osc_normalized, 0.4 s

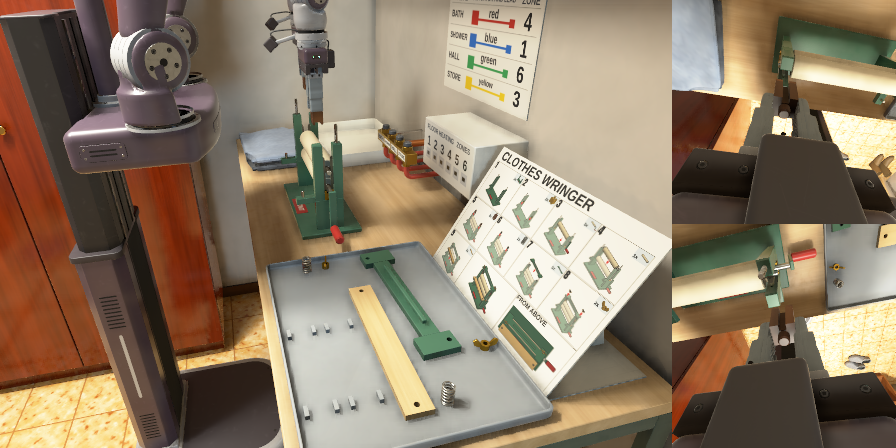R 366 -24 345, -1 -1 -100, 1 -100 1, 24. L 395 296 363, 1 0 -100, 1 -100 0, 24. Base. Camera 199 -1052 592, 17 86 -47, 98 -21 -3

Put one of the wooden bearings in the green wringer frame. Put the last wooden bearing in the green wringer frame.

[0.127, 0.080, -0.238, 0.011, 0.000, 0.014, 0.63, -0.050, -0.024, -0.317, 0.000, 0.000, 0.000, 0.63, 0.000, 0.000, 0.000]
